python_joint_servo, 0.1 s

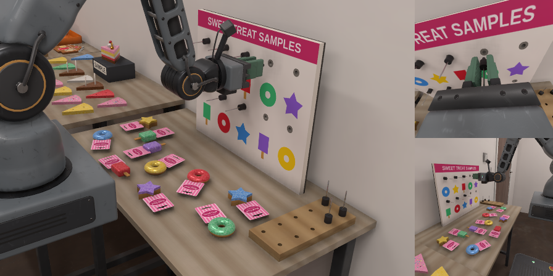R joints -6 34 129 7 -72 -2, 585 38 284, 100 0 -1, 0 -100 0, 15. Torso joints 542. Camera -63 -700 571, 52 73 -43, 82 -57 3
arm.servo_j([-0.112, 0.589, 2.248, 0.117, -1.260, -0.033])
arm.gripper.move(0.015)
torso.move(0.542)

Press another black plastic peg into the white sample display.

arm.servo_j([-0.111, 0.586, 2.249, 0.116, -1.257, -0.033])
arm.gripper.move(0.000)
